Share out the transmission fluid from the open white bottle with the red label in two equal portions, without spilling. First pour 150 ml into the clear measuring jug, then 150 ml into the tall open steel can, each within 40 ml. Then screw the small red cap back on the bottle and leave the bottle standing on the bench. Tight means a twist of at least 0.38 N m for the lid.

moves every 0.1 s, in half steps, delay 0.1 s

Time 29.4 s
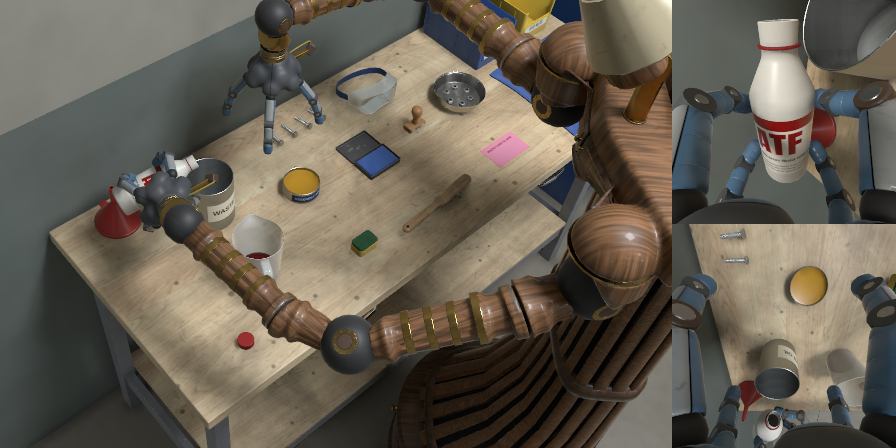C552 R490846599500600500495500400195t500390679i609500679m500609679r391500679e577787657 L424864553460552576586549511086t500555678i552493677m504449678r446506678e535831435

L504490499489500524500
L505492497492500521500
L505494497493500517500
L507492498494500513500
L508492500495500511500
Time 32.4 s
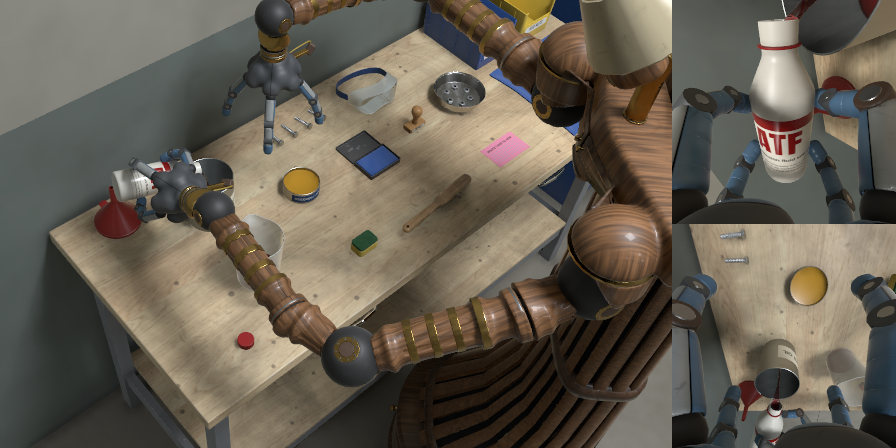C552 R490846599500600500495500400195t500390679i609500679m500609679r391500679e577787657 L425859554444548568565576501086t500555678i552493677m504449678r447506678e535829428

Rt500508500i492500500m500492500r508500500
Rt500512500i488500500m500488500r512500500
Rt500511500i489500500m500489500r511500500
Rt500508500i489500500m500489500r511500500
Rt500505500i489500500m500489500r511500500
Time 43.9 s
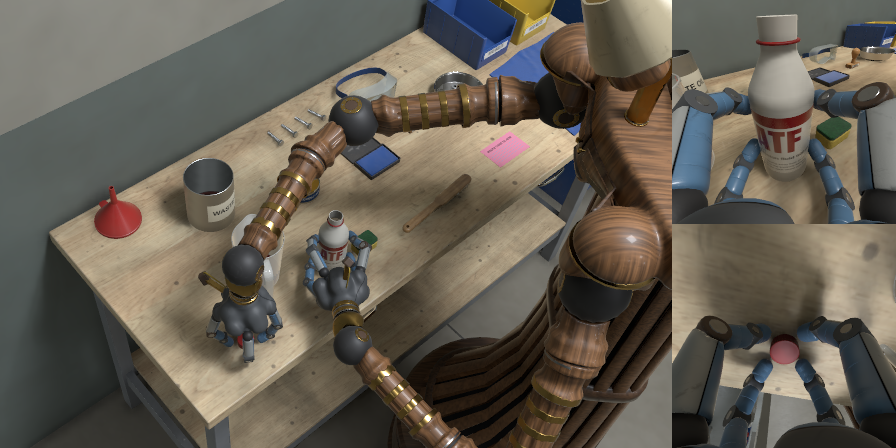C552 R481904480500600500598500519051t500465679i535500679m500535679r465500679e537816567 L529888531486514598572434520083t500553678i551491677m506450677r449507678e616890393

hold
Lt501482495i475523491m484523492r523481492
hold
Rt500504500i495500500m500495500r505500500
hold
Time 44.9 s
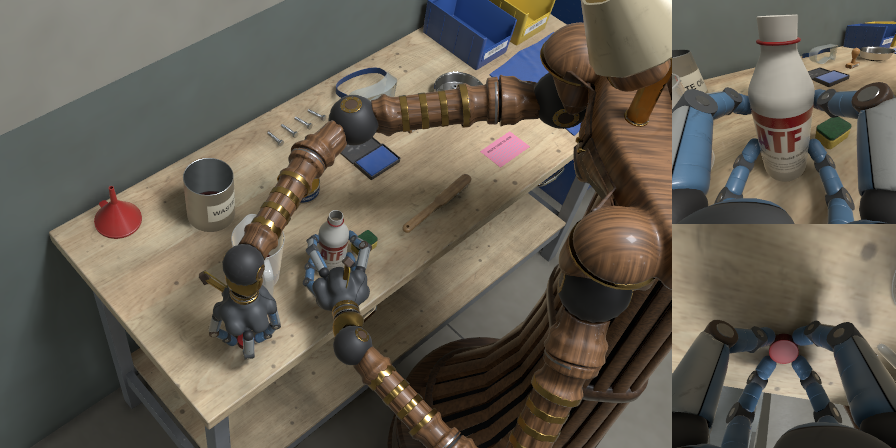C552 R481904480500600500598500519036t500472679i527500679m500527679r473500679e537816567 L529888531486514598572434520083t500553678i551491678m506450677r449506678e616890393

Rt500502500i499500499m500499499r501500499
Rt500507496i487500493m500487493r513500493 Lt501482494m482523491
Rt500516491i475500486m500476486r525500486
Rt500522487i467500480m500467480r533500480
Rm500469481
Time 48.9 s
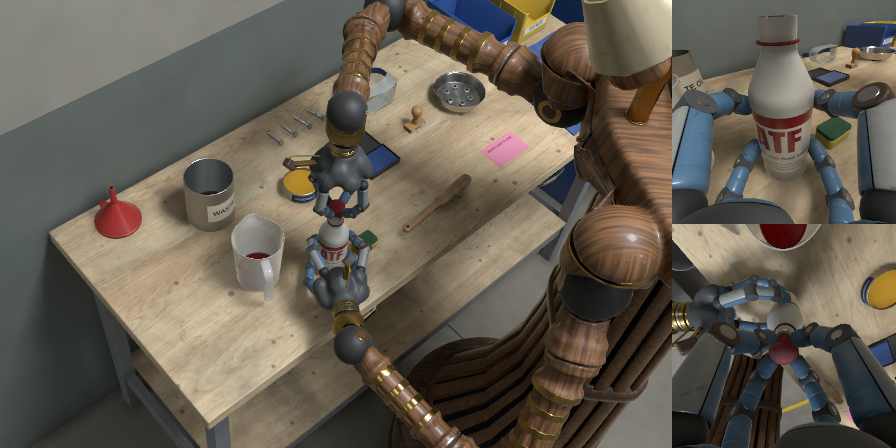C552 R528849533500600500559500581030t500475678i525500678m500524678r475500678e554791633 L529888531486514598572434520083t500553678i551491677m506450677r449507678e617889393

Lt501482494
R504500501 Lt501482494
R506508502 Lt501482494
R507516504 Lt501482494
R505518504 Lt501482494
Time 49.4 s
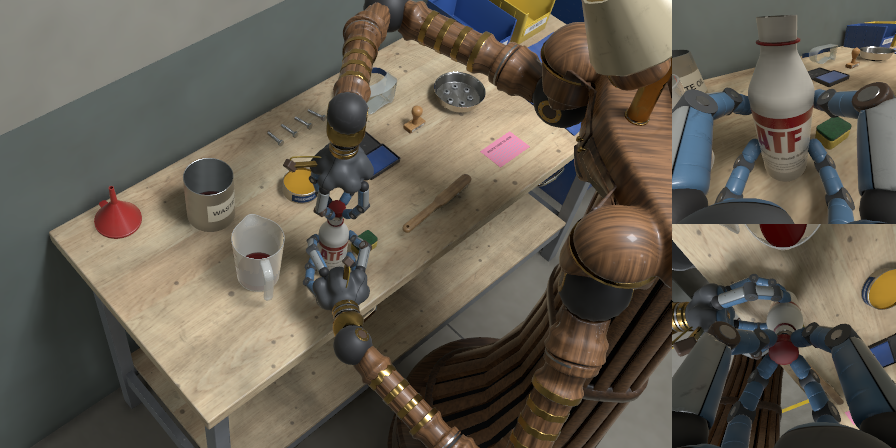C552 R529851534500600500559500581030t500475678i525500678m500524678r475500678e555792634 L529888531486514598572434520083t500553678i551491677m506450677r449507678e617889393

R503518503 Lt501482494
R502518501 Lt501482494
R502518501 Lt501482494
R502516501e500504500 Lt501482494
R504514501 Lt501482494r524479491
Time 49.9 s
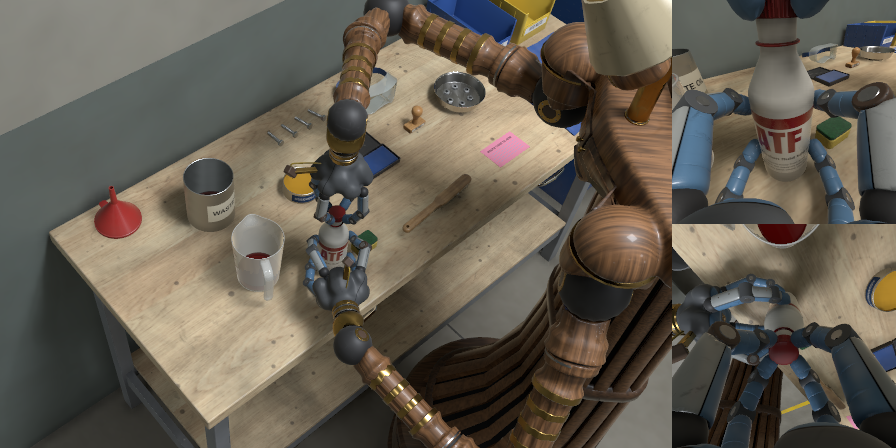C552 R529856534500600500559500581030t500475677i525500678m500525678r475500678e555795634 L529888531486514598572434520083t500553678i550491677m505450678r448507678e617889393

R504516501 Lt501482494i476523491
R504518501 Lt501482494
Rt500519489i469499481m500469480r532500480 Lt501482495r525480491
Lt501483495
Lt501483495
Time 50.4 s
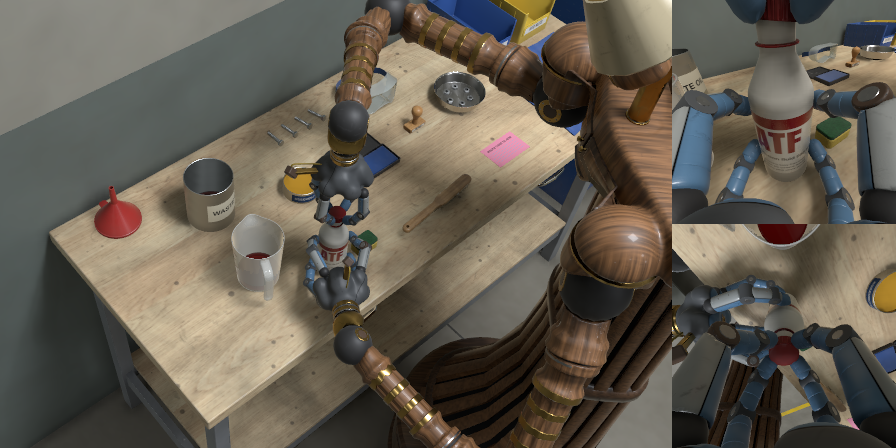C552 R529856534499600500559501581030t500476676i524502677m499525678r475500678e555795635 L529888531486515598572434520083t500553678i550490677m505450678r448506678e616889393

Lt501482494
Lt501482494
R502510501 Lt501483494
R502506501 Lt501483494
R500506500 Lt501483494
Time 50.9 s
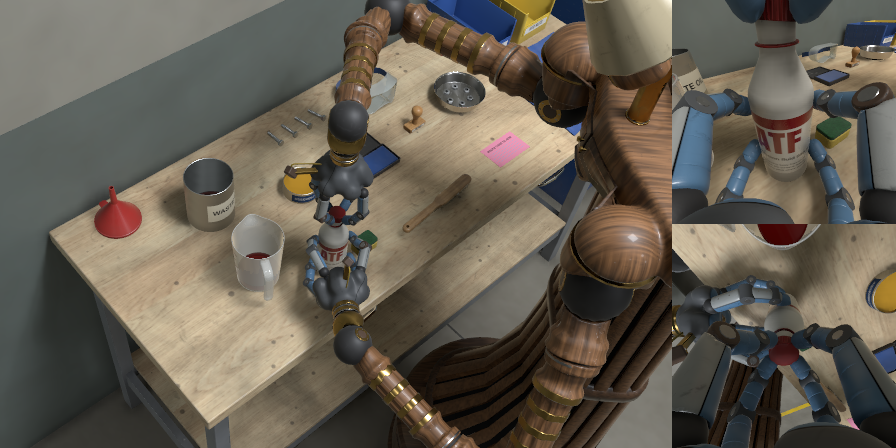C552 R529856534499600500559501581030t500476676i524502677m499525678r475500678e555795634 L529888531486515598572434520083t500553678i550490677m504450678r448506678e616889393

R500506500 Lt501483494
Lt501483495
R502510501 Lt501483495
R502512501 Lt501483495
R502514501 Lt501483495
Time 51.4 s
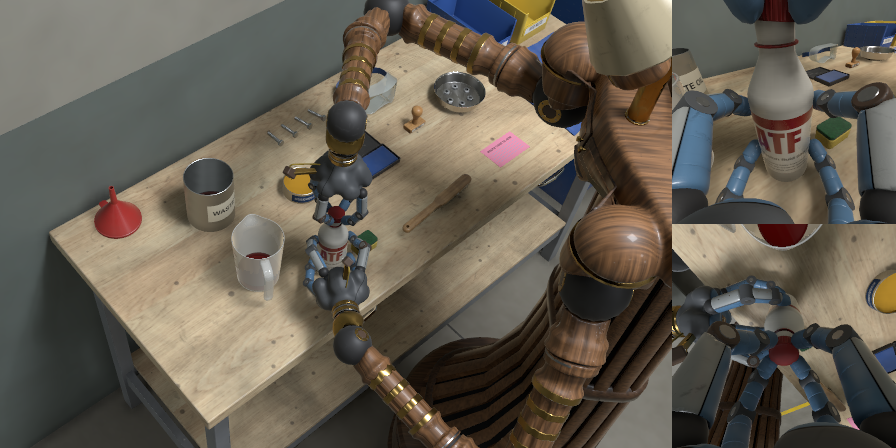C552 R528856534500600500559501581030t500476676i524502677m499525678r475500678e555795634 L529888531486515598572433520083t500552678i550490677m504449678r448506678e616889393

R502516501 Lt501483495
Lt501483494
R501516502 Lt501483494
Lt501483495
Lt501483495
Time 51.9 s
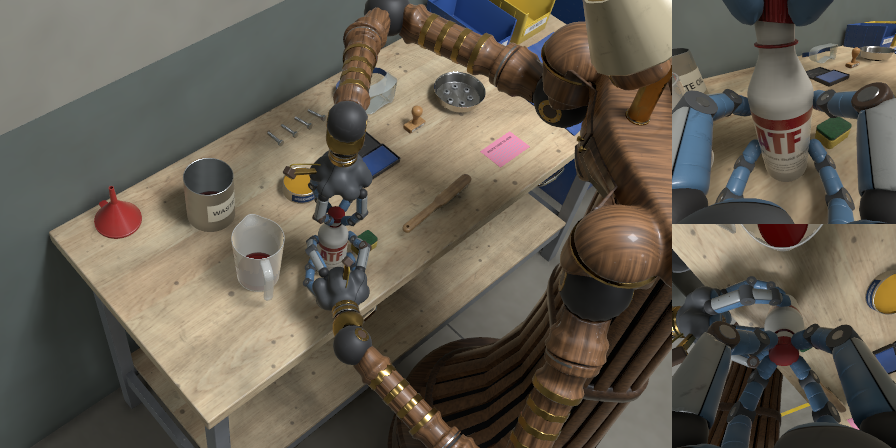C552 R528856534499600500559501581030t500476676i524502677m499526678r474500678e555795634 L529888531486515598572433520083t500552678i550490677m504449678r448506678e616889393

Lt501483495
R502514501 Lt501483494
R502508501 Lt501483494
R502500501 Lt501483494
R504494501 Lt501483495
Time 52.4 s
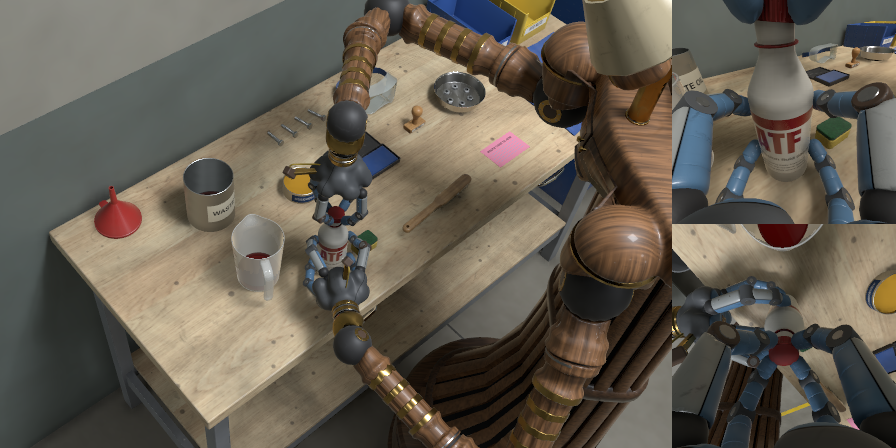C552 R528856534500600500559500581030t500476676i524502677m499525678r474500678e555795634 L529888531486515598572433520083t500552678i550490677m504449678r448506678e616889393

R504490501 Lt501483495
Lt501483494
R502496501 Lt501483494
Lt501483494
Rt500520489m501469482r532501481 Lt501483494
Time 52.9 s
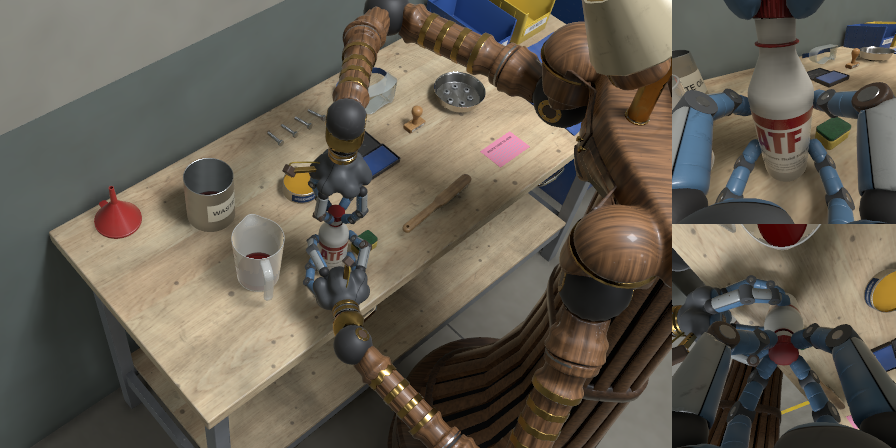C552 R528855534500600500559500581030t500475677i524501677m499525678r475499678e555794634 L529887531486514598572434520083t500553678i550490677m505450678r449506678e617889393

Lt501483494
R501500498 Lt501483494
R499500498 Lt501483494
Lt501483495
R500502500 Lt501483495
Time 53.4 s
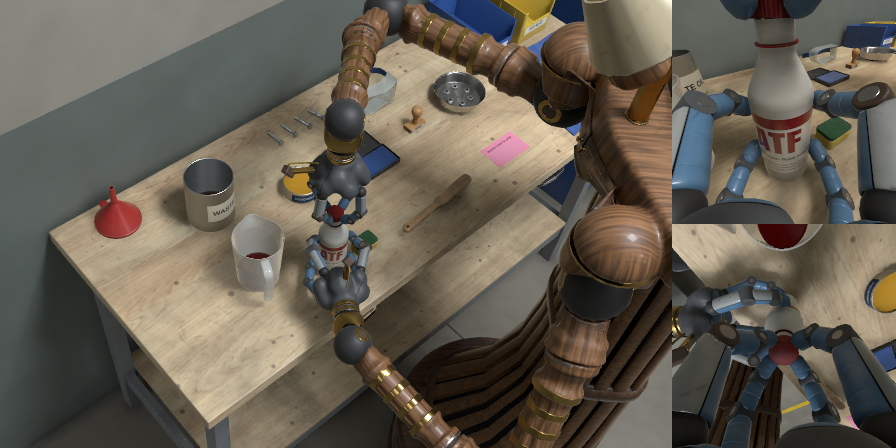C552 R528855534500600500559500581030t500475677i524501677m499525678r475500678e554794634 L529887531486514598572433520083t500553678i550490677m504450678r449506678e617889393

R502504501 Lt501483495
R502508501 Lt501483495
R502510499 Lt501483495
R504510499 L502500501t501483495
R504508501 L502502501t501483495
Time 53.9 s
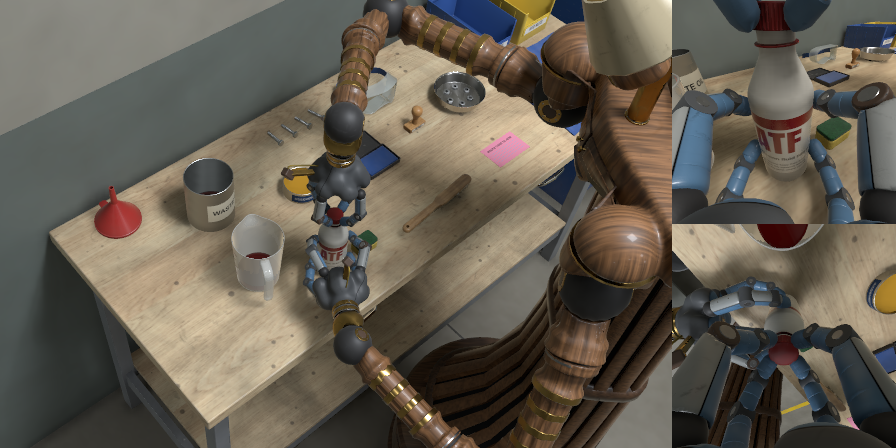C552 R528857533500600500559500581030t500475677i524501677m499525678r475500678e554796634 L529888531486514598572433520083t500553678i550490677m504450678r449506678e617889393

R502506501 L504502501t501483495
R502504501 Lt501483495
Lt501483495
Lt501483495
Rt500521488i469500481m500470482r531500481 Lt501483495
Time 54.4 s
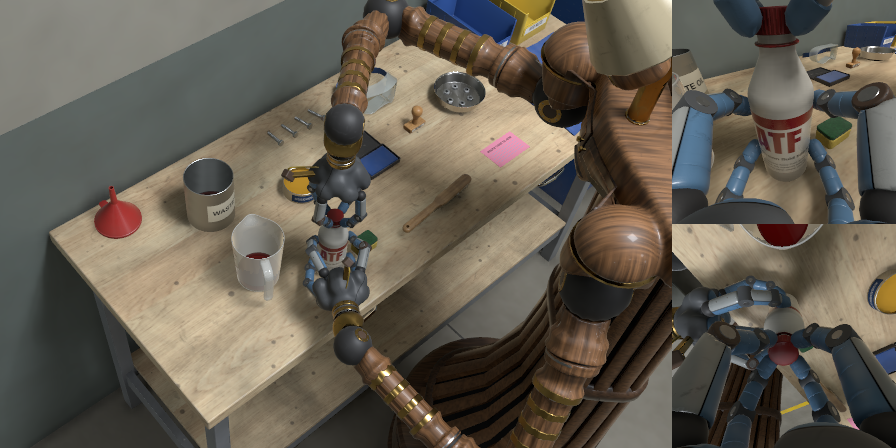C552 R528858534501600500559500581030t500475677i524501677m500525678r475499678e554797634 L529888531486514598572434520083t500553678i550490677m505450678r449506678e617890394

R502502501499504502500 Lt501483495
R502504501499522502500e501496502 Lt501483495
R502504501501546502500 Lt501483495
R502504501502572501500 Lt501483495
R501504498500588500500e498500499 Lt501483495
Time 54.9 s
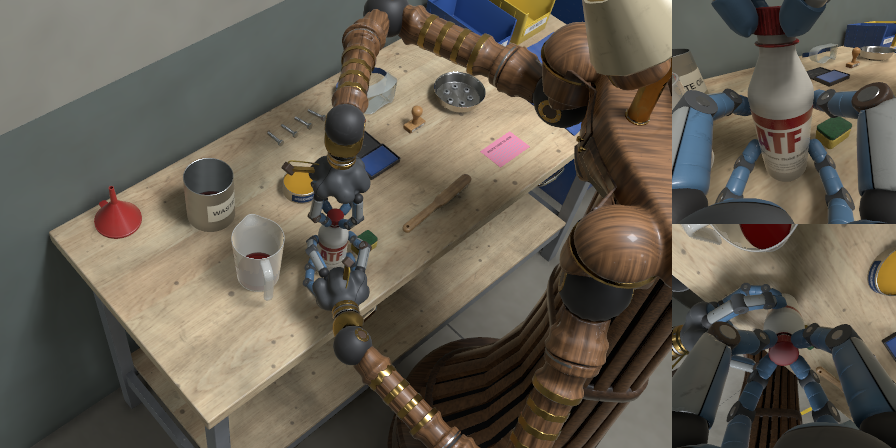C552 R528858534500600500582499557030t500475677i525501677m500525678r475499678e554796634 L529888531486514598572434520083t500553678i550490677m505450678r449506678e617890394

R500504500499594502500 Lt501483495
R502504501499596502500 Lt501483495
R502504501499596502500e501500498 Lt501483495
R502504501502596501500 Lt501483495
R502504501500596500500i468500480m499471482r530500482e500496500 Lt501483495
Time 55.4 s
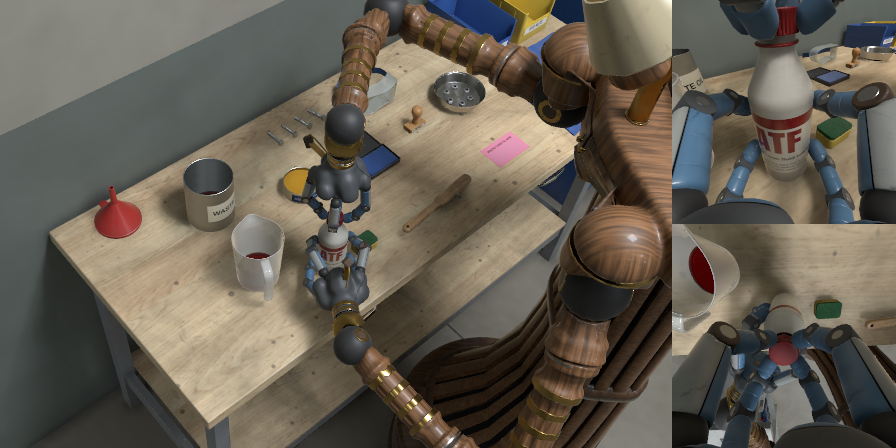C552 R528858534500600500596500471030t500475677i525501677m500525678r475499678e554795634 L529888531486514598572433520083t500553678i550490677m505450678r449506678e617890394

R500504500500596500500 Lt501483495
R502504501502596501500e498500499 Lt501483495
R502504501502596501500e497496495 Lt501483495
R502504501500596500500 Lt501483495
R502504501500596500500e500498500 Lt501483495
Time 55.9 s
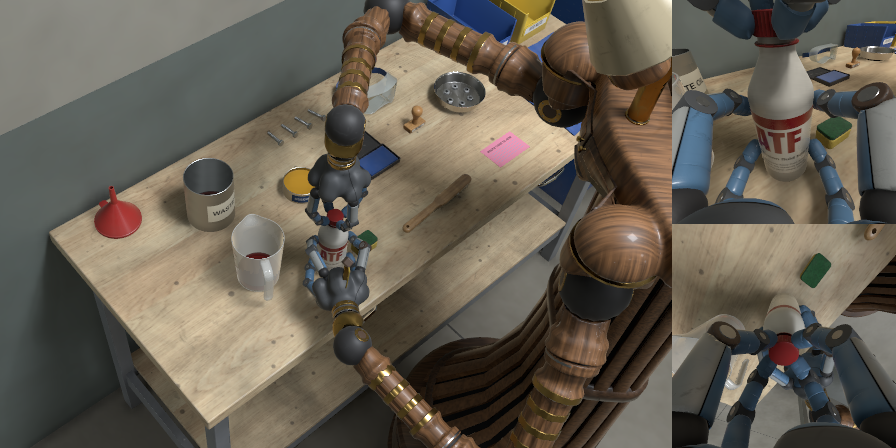C552 R528859534500600500535500406030t500475677i525501677m499525678r475499678e555794634 L529888531486514598572433520083t500553678i550490677m505450678r449506678e616890394

R500504500500596500500 Lt501483495
R500504500500596500500e499496498 Lt501483495
R502504501500596500500t500522487m500471483r530500483 Lt501483495
R502506501500596500500 Lt501483495
R502504501500596500500e499496498 Lt501483495
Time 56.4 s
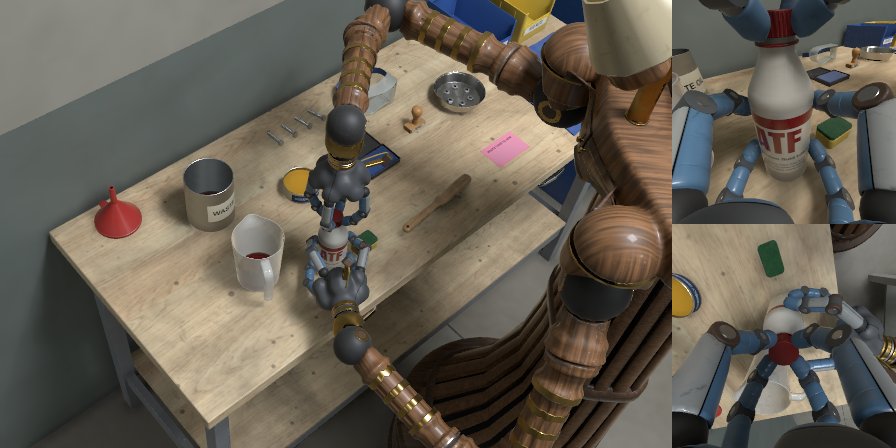C552 R528859534499600500448500415030t500475677i525501677m499525678r475499678e555792634 L529888531486514598572433520083t500553678i550490677m505450678r449506678e616890393

R500504500501596498500 Lt501483495
R500506500498596499500e500502500 Lt501483495
R502504501498598499500 Lt501483495
R502506501500596500500e499498498 Lt501483495
R502506501500596500500 Lt501483495
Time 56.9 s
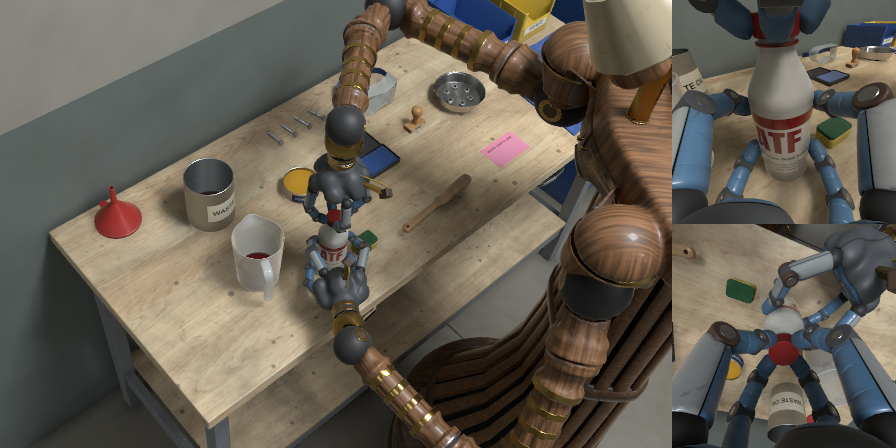C552 R528859534500600501401500489030t500475677i524501677m499524678r475499678e555790634 L529888531486514598572433520083t500553678i550490677m505450678r449506678e617889394

R502504501498596499500t501522487i468500479m500472484r529501483e501498498 Lt501483495
R500504500498594499500 Lt501483495
R500504500498586499500 Lt501483495
R502504499498576501500t501522487m496472484r529497484e501496498 Lt501483495
R502504501499568502500t501522487i467505479m492472484r528494484 Lt501483495
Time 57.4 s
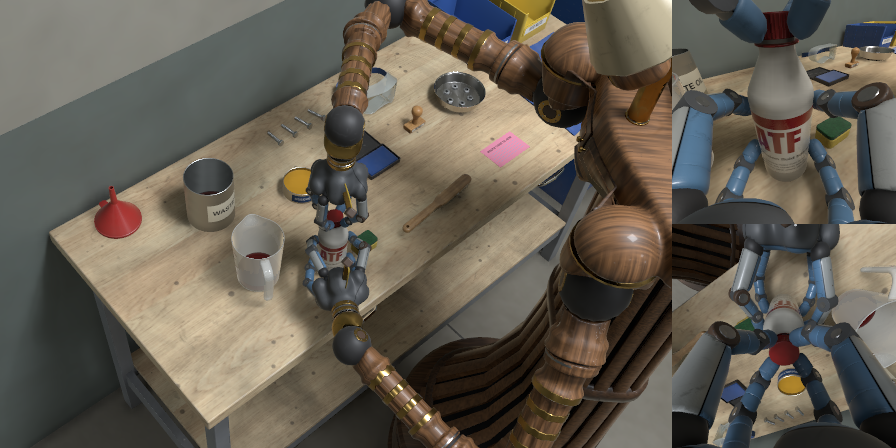C552 R528859534500600500425500566030t500475677i524496677m506524678r476505677e555788634 L529888531487514598572433519083t500553678i550490677m505450678r449506678e616890394

R502504501500560500500t501522487i467509479m489472484r528490484 Lt501483495
R500504500498550499500t501522487i467511479m487472484r527488485 Lt501483495
R500504500498540499500t501522487i467513479m486472484r526486485 L502500501t501483495
R502504501500524500500t501522487i467514479m485472484r526484485 Lt501483495
Rt501522487i468516479m484472484r527482485 Lt501483495
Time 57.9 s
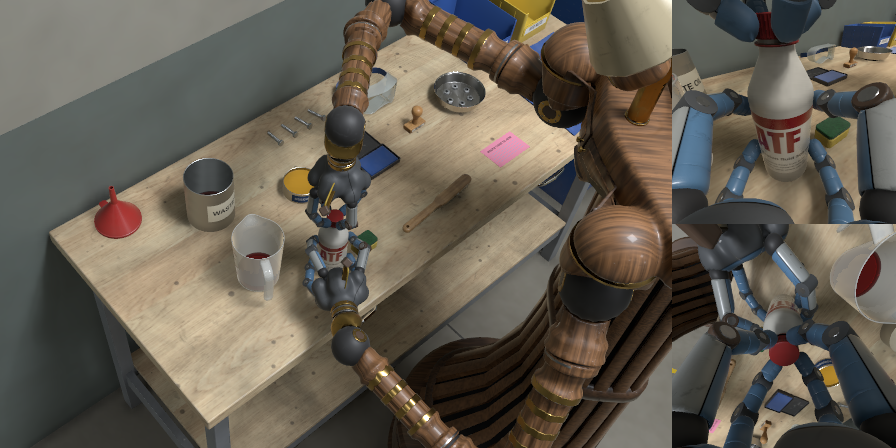C552 R528859534500600501455499589030t500475677i524494677m506524678r476507677e555788634 L529888531488514598572433519083t500553678i551490678m505450678r449506678e616890394

Rt501522486i468517478r527481484 Lt501483495
Rt501522486i468518478m483472483r527480483 Lt501483495
R500504500t501516491i474507485m489479489r522491488 Lt501483495
Rt500505498i493503497m497494498r507496498 Lt501483495
Rt500499500i501499500m501500500r500501500 Lt501483495
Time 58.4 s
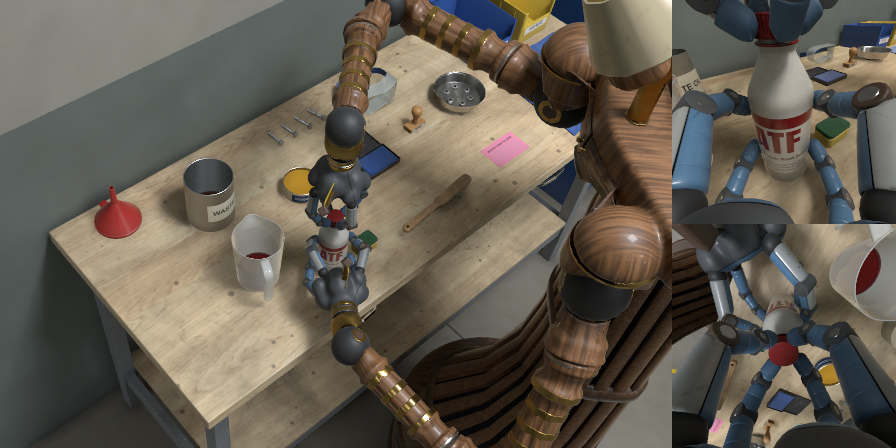C552 R528859534500600501455499589031t500475677i524494677m505525678r475506678e555788633 L529888531488514598572433519083t500553678i551490678m505450678r449506678e616890394

Rt500499500i501500500m500501500r499500500 Lt501483495m481524491
Rt500498500i502501500m499502500r499499500 Lt501483495
Rt500498500i502501500m499502500r498499500 Lt501483495
Rt500494500i507502501m498508500r493497500 Lt501483495
Rt500492500i508504501m496507500r491495500 Lt501483495
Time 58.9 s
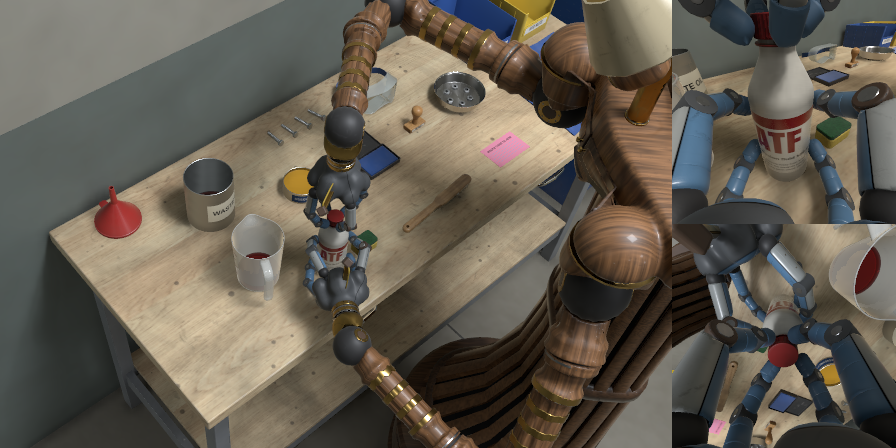C552 R528860533500600501456500590039t500471678i528494677m505529678r471507678e555788634 L529888531486514598572433520083t500553678i550490677m505450678r449506678e616890393

Rt500495501i507504501r493494500 Lt501483495
Ri504504501m497503501r497496501 Lt501483495
Rm498501501 Lt501483495
Lt501483495
Rm499500500 Lt501483495
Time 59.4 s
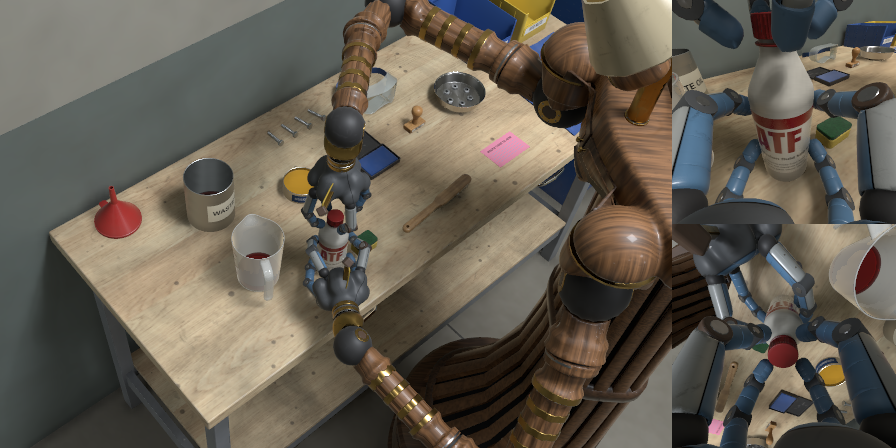C552 R528860533500600500457500590050t500465679i534499679m501535679r465501679e555788634 L529888531486514598572434520083t500553678i550491677m505450678r449507678e617890393

Rr500499500 Lt501483495
Lt501482495
R502492501t500497500i504501500m500504500r497499500 Lt501488496i481512494m487518494r519491494
R502474501t500491500i509501500m500509500r492500500e501482498 Lt500496499i495504499m496505499r505496499
R502454501t500486500i514500500m500514500r486500500e503472503 Lt500501500i501500500m500499500r499500500
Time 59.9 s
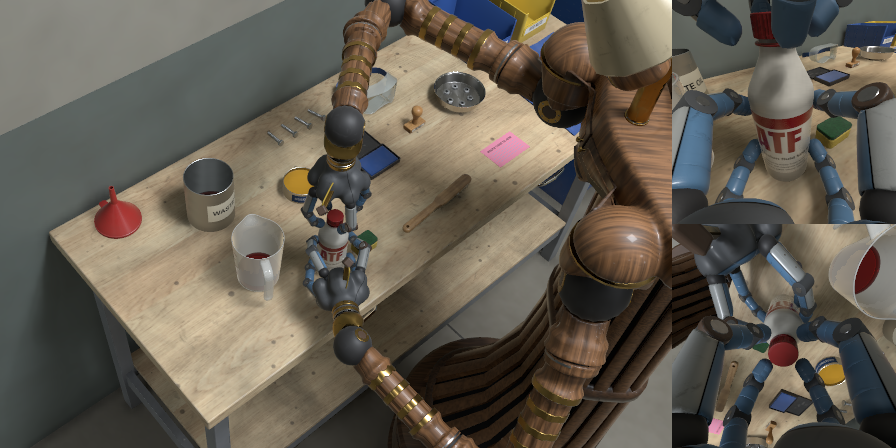C552 R528857534500600500457500590056t500462679i538500679m500538679r462500679e555786634 L529888531486514598572434520084t500554678i551490677m505450678r449508678e617890393

R502440501t500488500i512500500m500512500e502468499 Lt500501500i501501500m500498500r499499500
R502436499e501470496 Lt500502500i502501500m499498500r498498500
R502440499e502470499 Lt500502500i502502500m499498500r497498500
R502446501 Lt500506500i508504500m497492500r492497500
R502456501500500500500 Lt500513500i515505501m495484501r485495501
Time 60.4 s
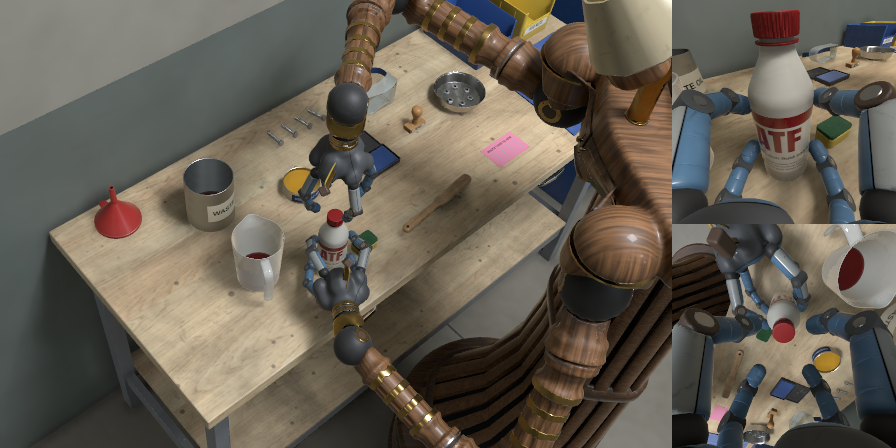C552 R528841534500600500457500590080t500450679i549500679m500549679r451500679e556777633 L529888531486514598572434520092t500557678i555491678m505446678r444507678e617890394

R502468501 L503498497t500519500i519508501m496481501r482494501
R502484501 L506492479t500514500i515506501m497485501r485496501
L508488457t500507500i509505500r492498500
L510484443t500501500
L510482438r499499500e527488472
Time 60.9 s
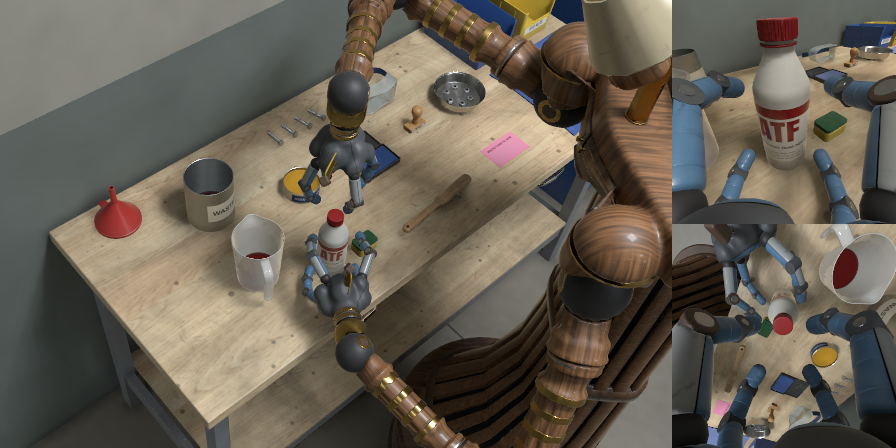C552 R528837534500600500456500590080t500450679i550500679m500550679r451500679e556775633 L530886523486514598572434520129t500575679i574499679m500426679r426501679e621887388

L510484445e525492480
L510486453
L509490463
L506492473
L504494487
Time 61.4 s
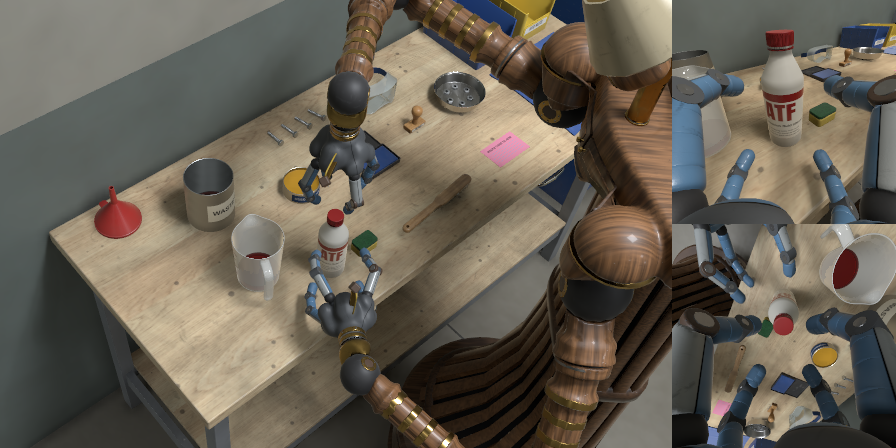C552 R528837533500600500456500590080t500450679i550500679m500550679r451500679e556775633 L532883511486514598572434520129t500575679i575500679m500426679r426500679e627884382

hold
hold
hold
hold
hold
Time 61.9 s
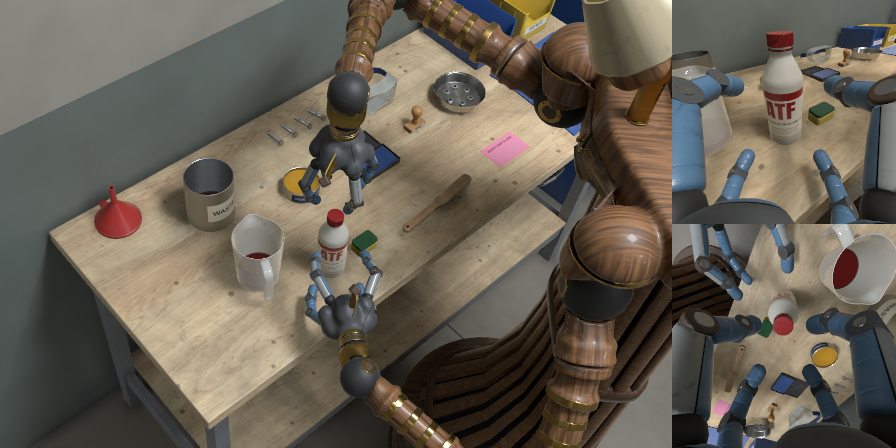C552 R528837533500600500456500590080t500450679i550500679m500550679r451500679e556775633 L532883510486514598572434520129t500575679i575500679m500426679r426500679e627884382

hold
hold
hold
L502500501
hold
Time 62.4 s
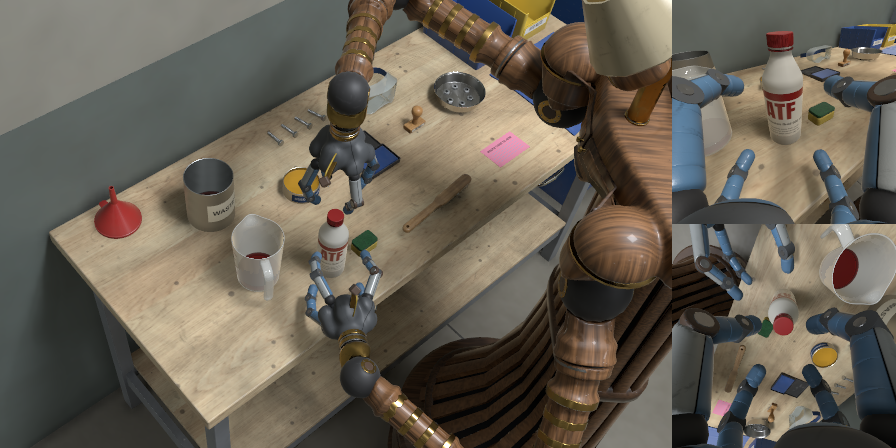C552 R528837533500600500456500590080t500450679i550500679m500550679r451500679e556775633 L532883510486514598572434520129t500575679i575500679m500426679r426500679e627884382

hold
hold
hold
hold
hold
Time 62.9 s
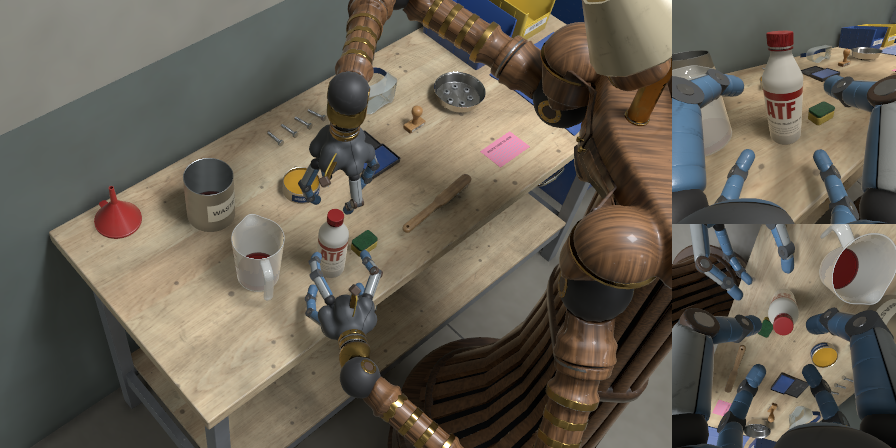C552 R528837533500600500456500590080t500450679i550500679m500550679r451500679e556775633 L532883510486514598572434520129t500575679i575500679m500426679r426500679e627884382

done
